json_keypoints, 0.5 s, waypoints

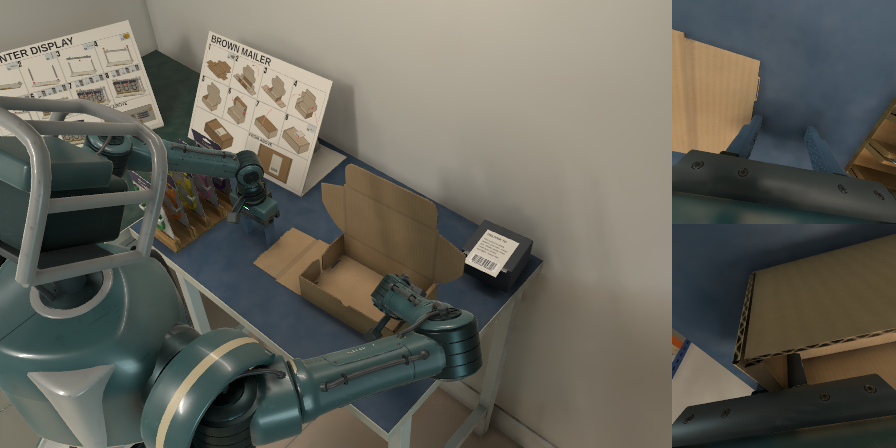R 563 -194 23, 49 0 -87, 0 100 0, 9. L 552 249 12, 0 0 -100, -1 100 0, 60. Base. Camera -162 -605 1158, 53 45 -72, 62 -79 -4
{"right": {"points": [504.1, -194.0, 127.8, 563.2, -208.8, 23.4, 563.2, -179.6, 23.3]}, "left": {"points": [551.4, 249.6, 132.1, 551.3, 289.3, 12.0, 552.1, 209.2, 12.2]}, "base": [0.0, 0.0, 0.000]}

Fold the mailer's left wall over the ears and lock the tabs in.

{"right": {"points": [504.8, -196.1, 124.4, 564.5, -210.1, 20.5, 564.5, -183.9, 20.2]}, "left": {"points": [550.7, 247.2, 138.7, 551.1, 275.8, 15.5, 551.7, 196.4, 22.9]}, "base": [-0.1, 0.0, 0.000]}
